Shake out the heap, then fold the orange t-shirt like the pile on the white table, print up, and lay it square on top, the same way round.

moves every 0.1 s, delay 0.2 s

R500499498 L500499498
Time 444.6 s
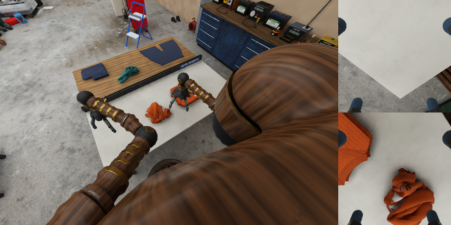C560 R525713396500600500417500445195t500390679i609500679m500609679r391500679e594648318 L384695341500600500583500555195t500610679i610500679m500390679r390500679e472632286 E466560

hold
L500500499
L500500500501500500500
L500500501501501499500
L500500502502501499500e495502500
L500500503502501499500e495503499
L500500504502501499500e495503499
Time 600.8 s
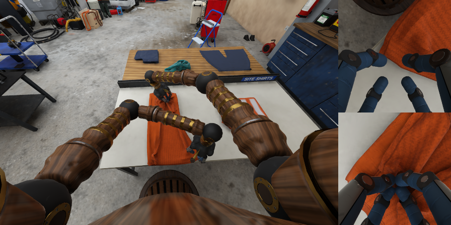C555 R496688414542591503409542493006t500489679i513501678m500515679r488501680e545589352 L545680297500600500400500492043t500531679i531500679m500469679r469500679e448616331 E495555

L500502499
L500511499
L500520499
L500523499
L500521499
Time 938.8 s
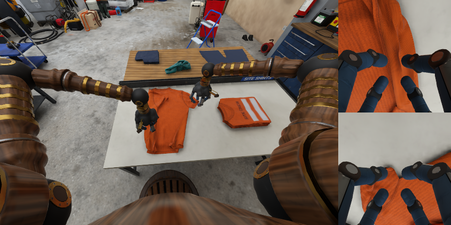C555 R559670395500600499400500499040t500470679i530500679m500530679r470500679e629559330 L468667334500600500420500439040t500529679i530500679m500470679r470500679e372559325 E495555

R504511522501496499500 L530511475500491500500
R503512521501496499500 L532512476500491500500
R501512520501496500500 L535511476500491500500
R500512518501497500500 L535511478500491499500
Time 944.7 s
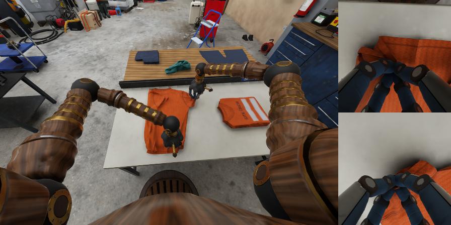C555 R558682418505600501401505489003t500492680i510500680m500514679r487501680e612569341 L506686312505600501438504422001t500508681i511501680m499488681r492498683e406588338 E495555

hold
hold
L499499498500500499500
hold
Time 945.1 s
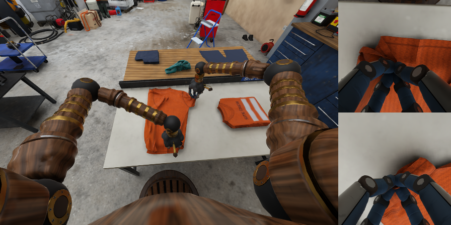C555 R557682418505600501401505489003t500492680i510500680m500514679r487501680e612569341 L506686312505600501438503422001t500508681i511501680m499488681r492498683e406588338 E495555

R499498499
R499498499
hold
hold
hold
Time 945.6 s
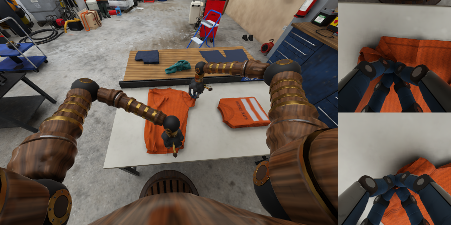C555 R557682418505600501401505489003t500492680i510500680m500514679r487501680e612569341 L506686312505600501438504422001t500508681i511501680m499488681r492498683e406588338 E495555

R484483498500500498500 L502496497500500498500
R469467498501500496500 L506493495501500496500
R462462498501500494500e471477515 L505493494501500495500
R463467497500500494500e469480514 L504494494501500494500i454499462
R463472498500500495500e466484514 L503495495500500494500
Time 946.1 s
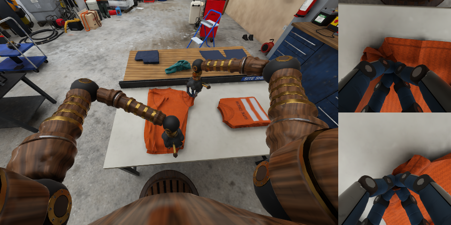C555 R549673417509600501401509489003t500492680i510500680m500514679r487501680e606562345 L508684311509600501438507422001t500508681i511501680m499488681r492498683e404589337 E495555

R465478498501500495500 L503497494500500495500
R465485498501500495500 L502498494501500495500e490503496
R465490498500500495500 L501498494501500495500
R464497497500500494500 L499499494501500494500
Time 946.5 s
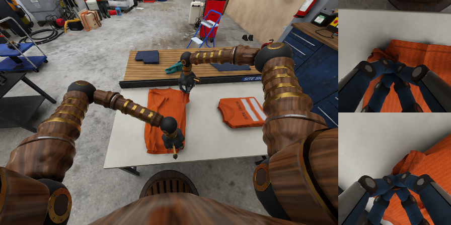C555 R534662417517599502402517489003t500492680i510500680m500514679r487501680e593555350 L510682309517599502439512422001t500508681i511501680m499488681r492498683e401590336 E495555

R464501497501500494500 L497501495501500494500
R463505497501500494500e454507509 L494502494500500494500
R464508497501500494500e453509507 L493503493500500494500
R464510497501500494500e452513505 L493503494501500494500
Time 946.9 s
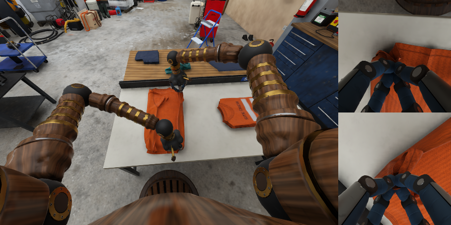C555 R519662417525597503404525490003t500492680i510500680m500514679r487501680e576557354 L510683307525597503440518422001t500508681i511501680m499488681r492498683e394593332 E495555

R466512497501500494500e453516503 L493504494501500494500
R470512497501500494500 L493504495501500494500
R473513497501500495500 L494505495501501495500
R476514498501499496500 L495505496500501496500
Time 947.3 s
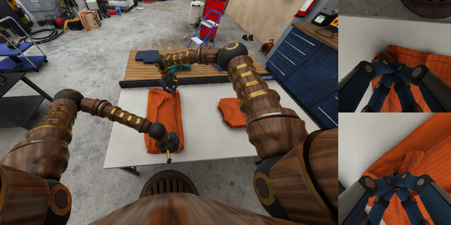C555 R504667416534594503406534490003t500492680i510500679m500514679r487501680e557562356 L507684305534594504442524422001t500508681i511501680m499488681r492498683e384597326 E495555

R479515498501499496500 L496505496500500496500
R481517498501500497500 L496505497501500496500
R481518498501500497500e464518492 L496506497501500497500
R483520498501500497500 L497506497500500497500
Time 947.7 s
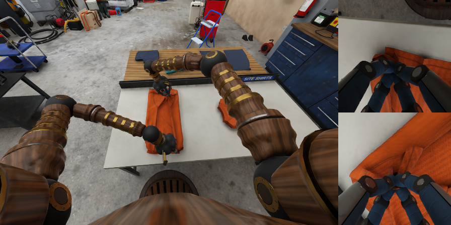C555 R494673415540592504409540490003t500492680i510500679m500514679r487501680e542570354 L505686303540592504443529423001t500508681i511501680m499488681r492498683e378599320 E495555

R485521498501500497500 L496507497500500497500
R488523498501500497500 L497508498500500497500
R490522498502499497500 L498507499500500497500
R495514498501499498500 L499504498500500498500
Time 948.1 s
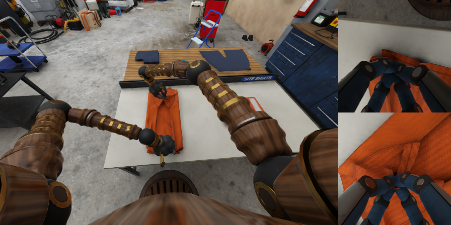C555 R487683415544589504411545490003t500492680i510501679m500514679r487501680e528579350 L503690303544589505445532423001t500508681i511501680m499488681r492498683e373602316 E495555

hold
R501499499501500500500
hold
hold
